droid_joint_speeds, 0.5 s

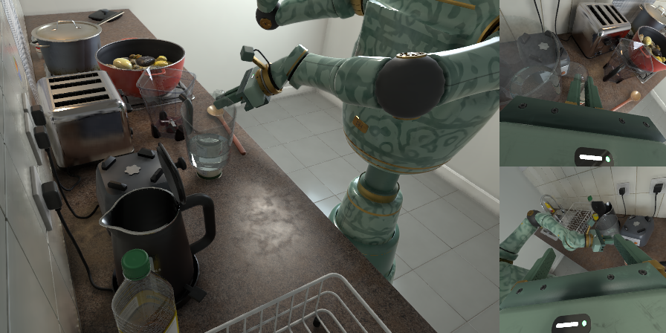R joints 52 45 5 136 -117 110 -5, 345 -186 1442, 47 77 -43, 75 -61 -27, 110. L joints 92 13 -106 104 43 -61 -72, 502 -94 1182, 67 -50 -55, -54 -84 10, 10. Torso joints 505. Camera 741 645 1588, -32 -72 -61, -93 36 6

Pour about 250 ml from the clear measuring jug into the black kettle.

[0.00, 0.00, 0.00, 0.00, 0.00, 0.00, 0.00, 0.00, 0.02, -0.18, 0.18, -0.83, 0.21, 0.45, -0.14, 1.00, 0.000]
